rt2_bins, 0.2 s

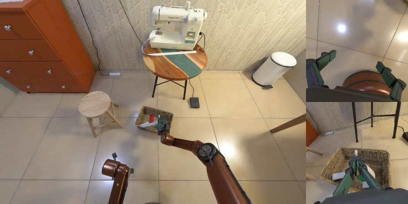R 883 -61 229, 84 15 -52, 18 -98 0, 3. L 460 221 281, 0 0 -100, 0 -100 0, 138. Camera 402 0 1277, 54 0 -84, 0 -100 0

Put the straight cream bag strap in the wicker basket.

0 123 115 104 127 136 128 247 128 128 128 128 128 128 0
